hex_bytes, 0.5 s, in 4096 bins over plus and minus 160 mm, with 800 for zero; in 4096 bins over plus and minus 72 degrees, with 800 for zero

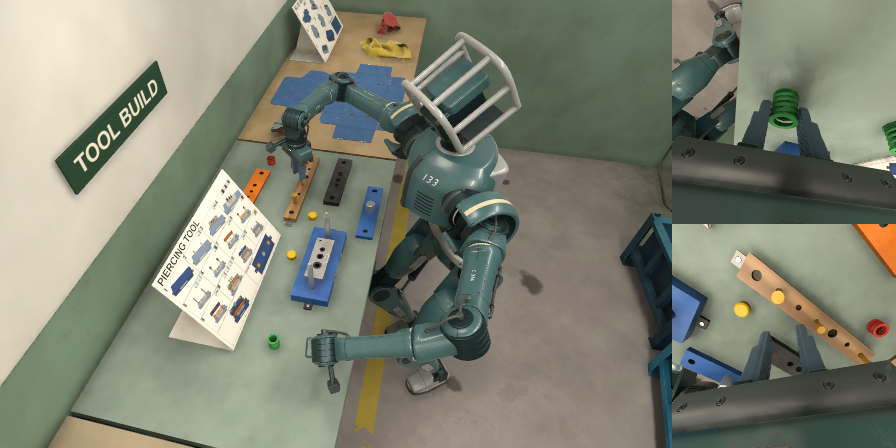R -138 981 1128, -1 100 -1, -60 0 80, 29. L -28 1094 556, 5 88 47, -100 1 9, 31. Base. Camera 1122, -1 74 67, 100 2 0

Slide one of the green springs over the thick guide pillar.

800800800800800800BD674B7FE6A7800800800FFF800800800
